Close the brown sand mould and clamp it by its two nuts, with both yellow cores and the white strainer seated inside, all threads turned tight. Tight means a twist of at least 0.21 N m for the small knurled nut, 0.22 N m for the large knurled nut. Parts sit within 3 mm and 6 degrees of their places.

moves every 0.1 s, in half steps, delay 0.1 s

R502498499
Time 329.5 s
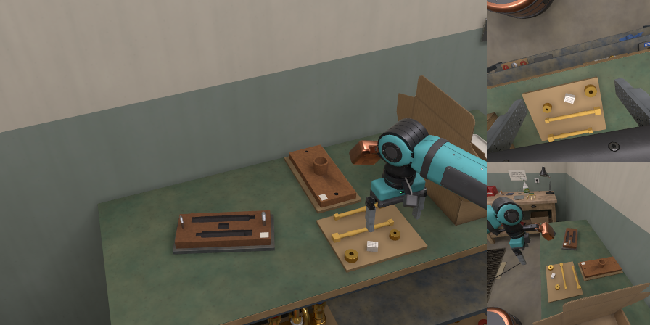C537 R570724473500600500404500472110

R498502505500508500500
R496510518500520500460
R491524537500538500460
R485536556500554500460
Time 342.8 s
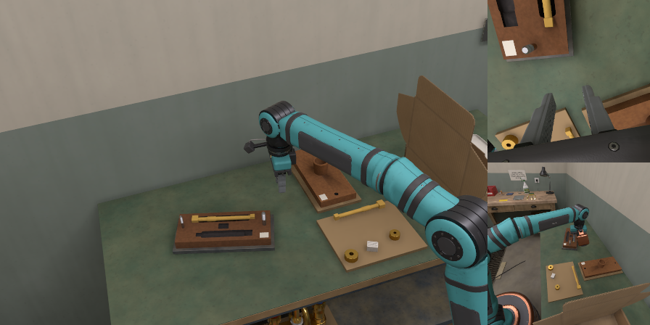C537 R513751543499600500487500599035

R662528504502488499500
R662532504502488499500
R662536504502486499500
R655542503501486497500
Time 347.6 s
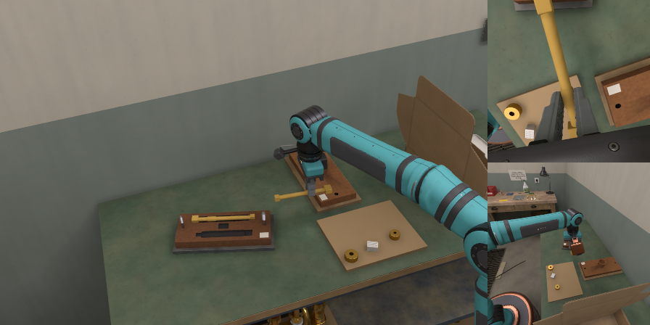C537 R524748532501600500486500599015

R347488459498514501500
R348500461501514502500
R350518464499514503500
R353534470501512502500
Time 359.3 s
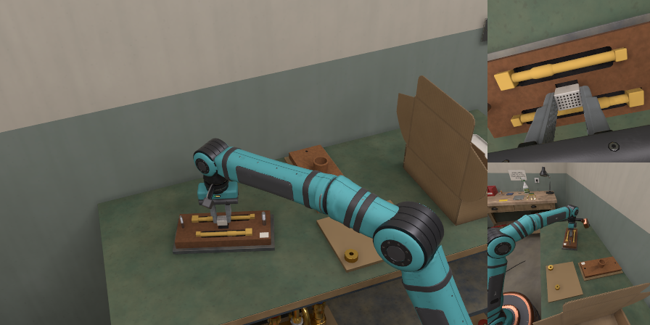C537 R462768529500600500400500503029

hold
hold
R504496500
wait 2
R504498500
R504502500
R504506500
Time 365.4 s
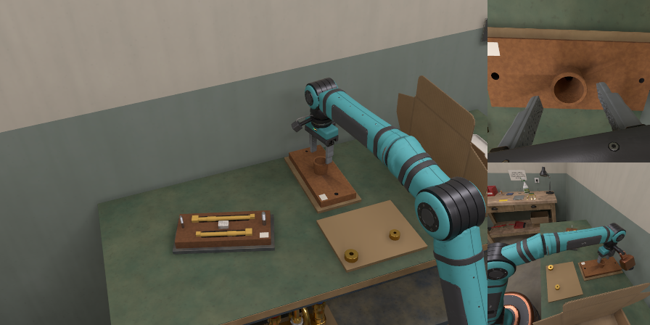C537 R541760588500600500448500585068

R501558497
R501552497
R501540497
R501524497
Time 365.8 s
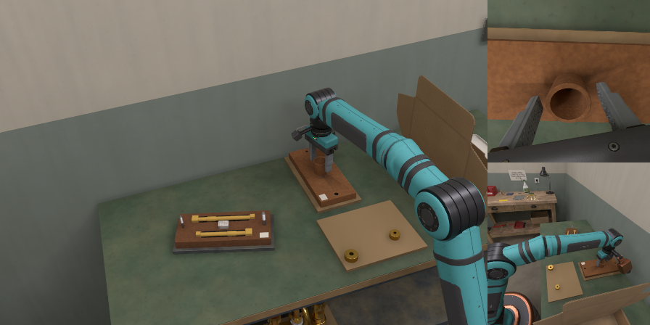C537 R541769588500600500448500585068

hold
hold
hold
R499496498500500500467
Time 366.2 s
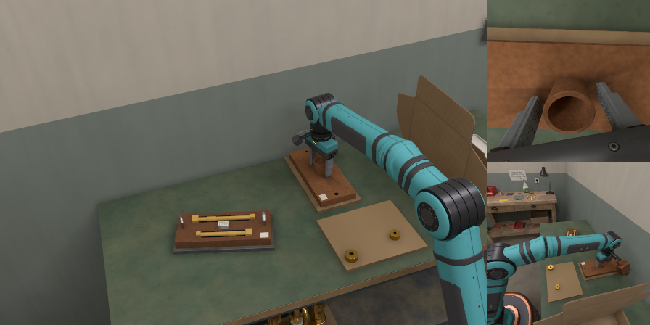C537 R541773588500600500448500585068

hold
hold
hold
R499494498
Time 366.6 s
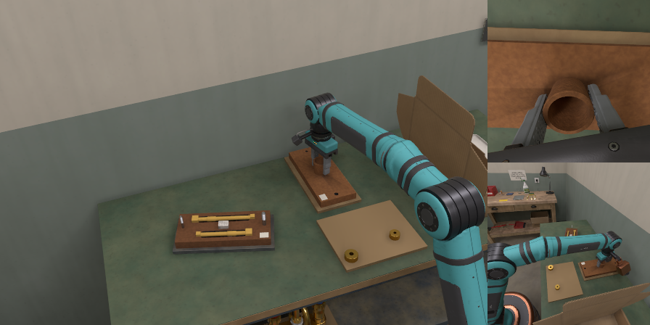C537 R541772588500600500448500585048

R499478498
R497458495500498500500
R488430479500494500500
R478412460503488501500
R462402439503482501500
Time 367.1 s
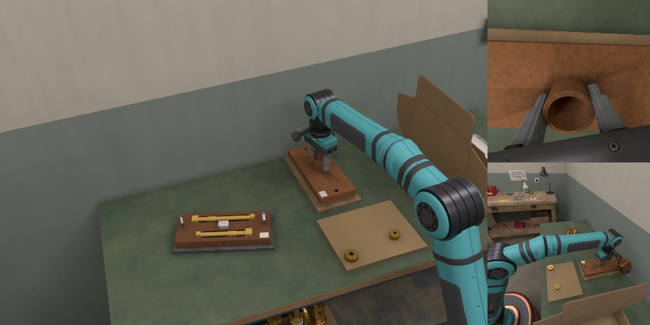C537 R540765586500600499445500584048

R449408428502476499500
R438416422500472500500
R430428420500468500500
R424438421501466502500
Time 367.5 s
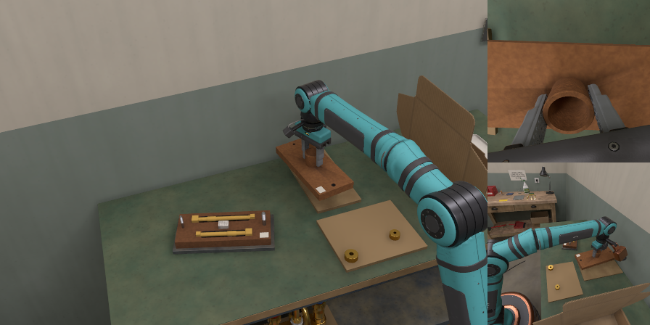C537 R532754576500600500435500576048

R420440421501464502500
R415444426500462500500
R412446428500460500500
R408450432500458500500
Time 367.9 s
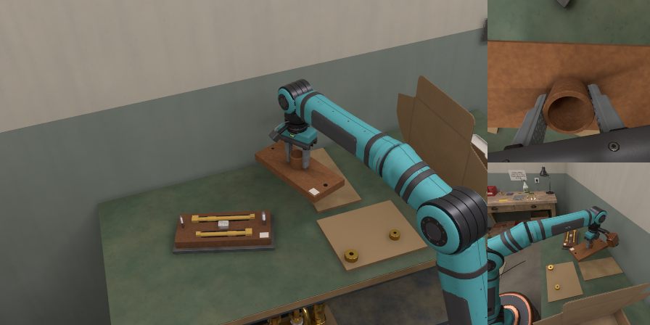C537 R519745563500600500420500560048

R404454434501458502500
R401458438501458502500
R398462440501456502500
R397466443500456500500
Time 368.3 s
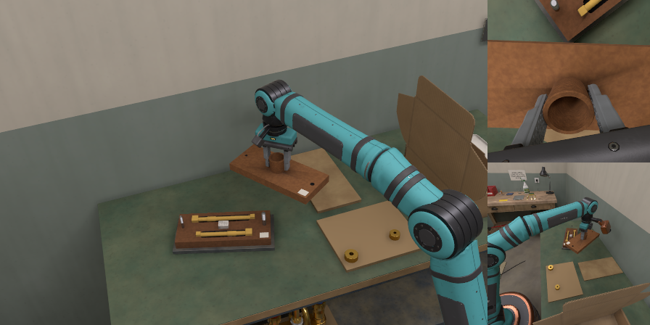C537 R501739552500600500407500536048

R395472444500454500500
R395480444498456501500
R396486441498454501500
R396498441498456501500
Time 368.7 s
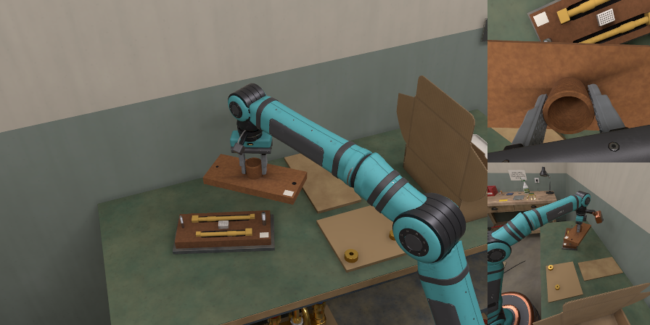C537 R486736543500600500401500513048

R401510441501456502500
R410524445501462502500
R424534450501466502500
R442540461500474500500
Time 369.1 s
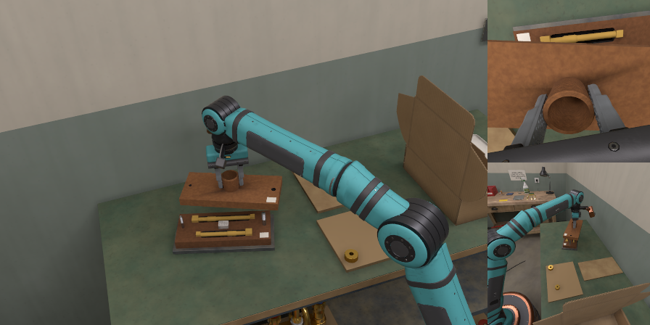C537 R468740533500600500401500486048

R461542471500482500500
R477540483500490500500
R490534490
R498518497
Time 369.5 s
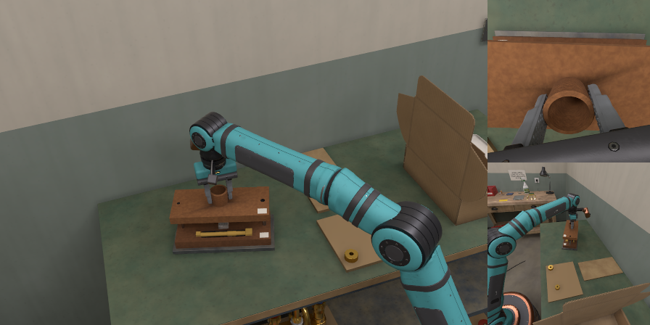C537 R462749529500600500403500477048

hold
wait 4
R504490500
R507490501
hold
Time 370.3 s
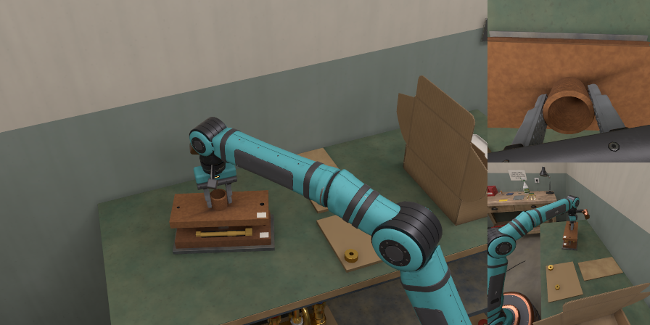C537 R462751529500600500403500477048

hold
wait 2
R503490498498498501500
R503492498
R502496499
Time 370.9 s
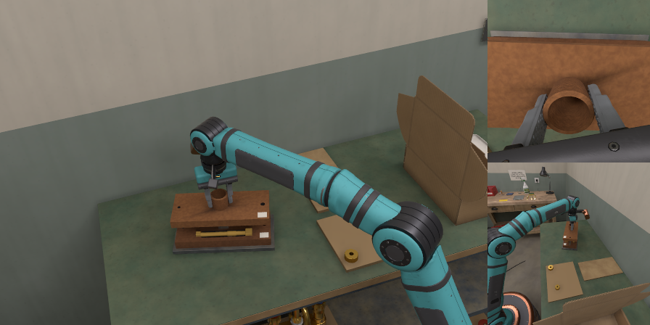C537 R462750529500600500403500477048

R502498499
R502500499
R503500498498498501500
R504502500
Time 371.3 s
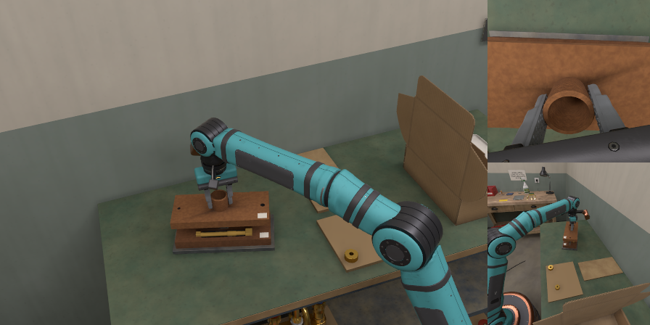C537 R462752529500600500403500477048

R504502500
R503504501
R502504499
R502504499
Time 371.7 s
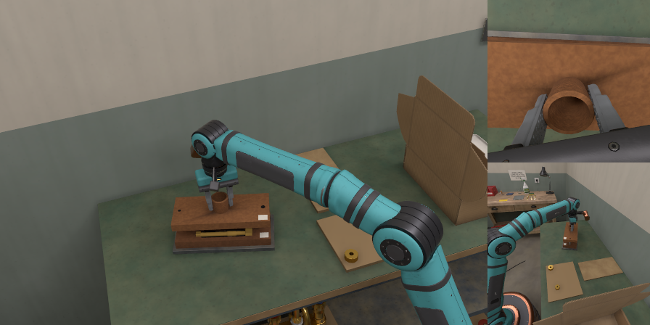C537 R462754529499600499403499476048

R503504498
R503504498
R503504498
R503504498
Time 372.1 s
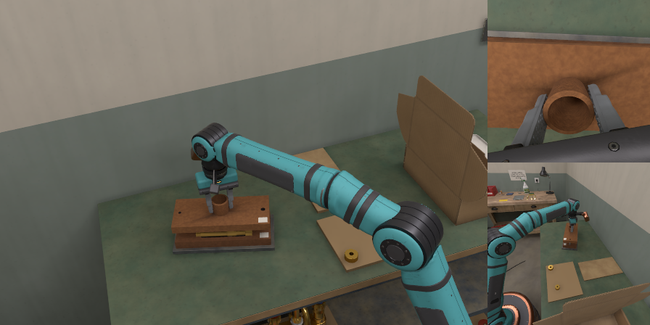C537 R462756529500600499403499476048

R503504501
R503504501
R503504501
R503504498
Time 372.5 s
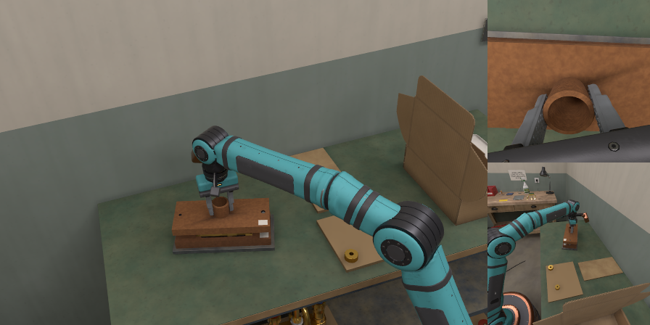C537 R462759529500600499403499476048

R503504498
R503504498
R503504498
R502504499
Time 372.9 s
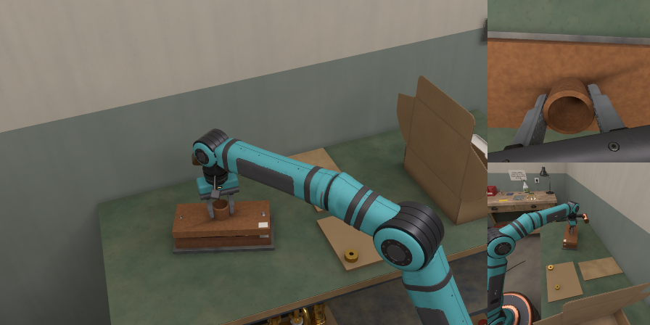C537 R462761529500600499403499476048

R502504499
R502502499
R504504500
R504504500
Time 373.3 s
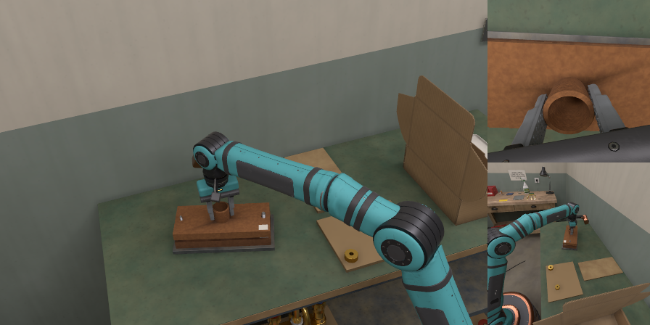C537 R462763529500600499403500476048

R503504498
R502502499
R502498499
R502496499501500502500
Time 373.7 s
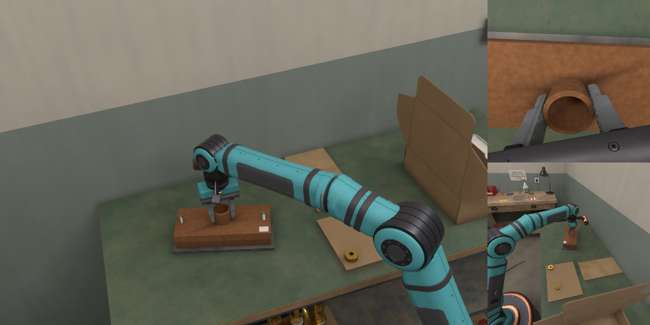C537 R462765529500600499403500476048

hold
hold
R502490499
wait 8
R503496498500500500518
hold
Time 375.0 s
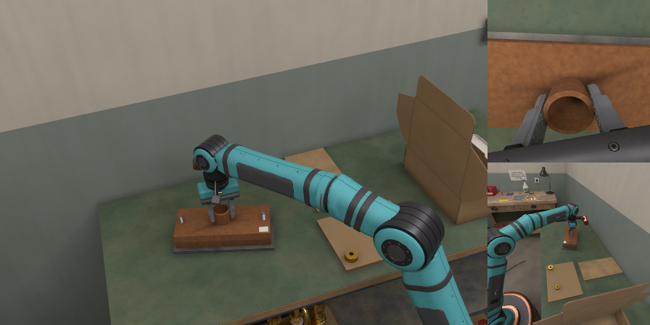C537 R462765529500600499403499476056

hold
R501502502
R501492502
R503470501
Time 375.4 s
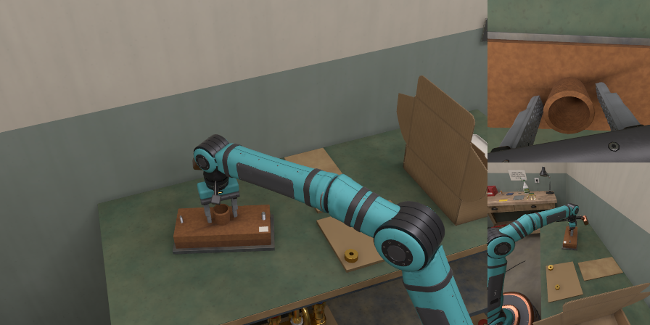C537 R462765529500600499403500476066

R505440497502498499500
R513406495502494499500
R533390489500484500500
R569392476500464500500
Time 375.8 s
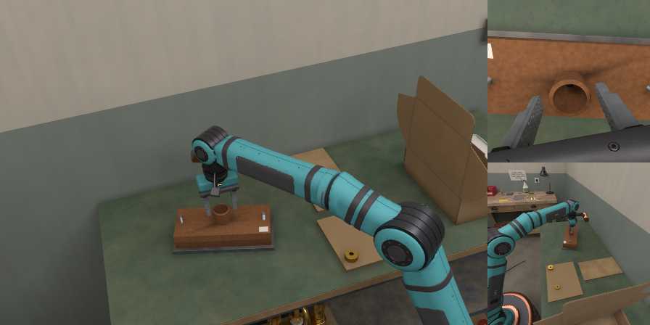C537 R463755529500600500403500474066

R606414464500444500491
R634444453500428500500
R649476447500420500500
R653508447498418501500
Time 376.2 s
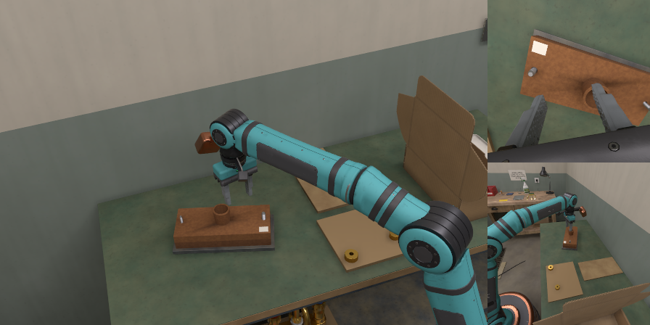C537 R482742522500600500419500441057

R655526446500416500500
R655534446500416500500
R654536444500414500500
R656538443500414500500
